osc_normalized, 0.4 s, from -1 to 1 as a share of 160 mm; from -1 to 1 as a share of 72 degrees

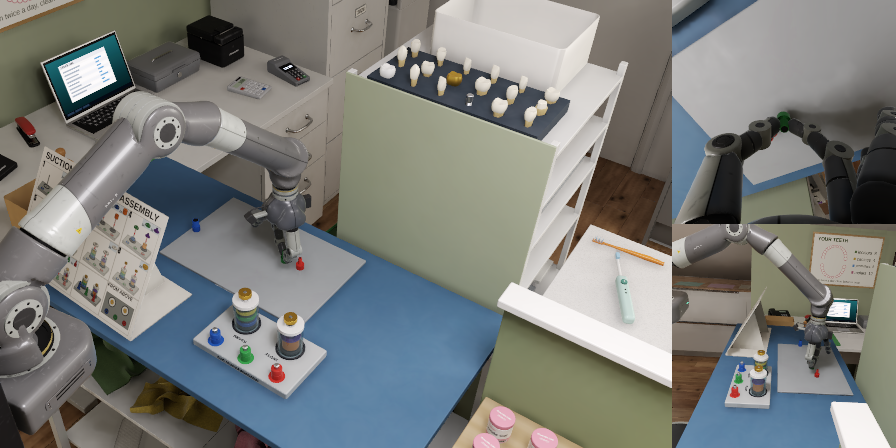R 712 -174 60, 0 0 -100, 60 80 0, 8, tips 0 -17 176, 30 120 161, 0 14 178, -30 120 160. Base. Camera -502 -842 1274, 71 31 -63, 44 -90 4

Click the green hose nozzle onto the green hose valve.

[-0.410, -0.097, 0.337, 0.020, -0.005, 0.086, 1.00, 0.000, 0.020, -0.008, 0.000, -0.049, 0.036, 0.000, -0.036, -0.014, 0.000, -0.041, 0.032, 0.000, 0.000, 0.000]
